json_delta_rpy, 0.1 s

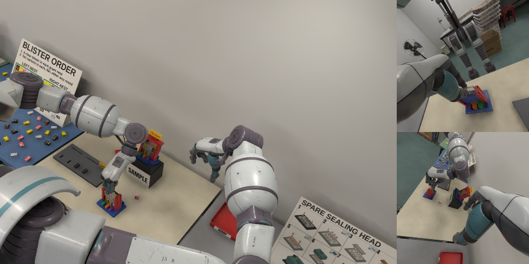R 616 -324 330, 1 0 -100, 27 96 0, 55, tips 22 5 153, 22 108 154, 9 54 92. L 462 -28 118, -11 0 -99, 98 16 -11, 0, tips 22 -44 153, 26 -64 155, 9 -56 78. Base. Camera -224 -643 1274, 69 30 -66, 53 -83 17

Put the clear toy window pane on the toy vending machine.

{"right": {"grip": 0.36, "thumb": {"thumb_x": 0.0, "thumb_y": 2.8, "thumb_z": -4.1}, "index": {"index_x": 0.0, "index_y": -1.3, "index_z": -1.7}}, "left": {"grip": 0.02, "thumb": {"thumb_x": -0.4, "thumb_y": 3.9, "thumb_z": -0.2}, "index": {"index_x": -0.9, "index_y": -6.9, "index_z": -0.5}, "middle": {"middle_x": 0.0, "middle_y": 0.5, "middle_z": 3.0}}}
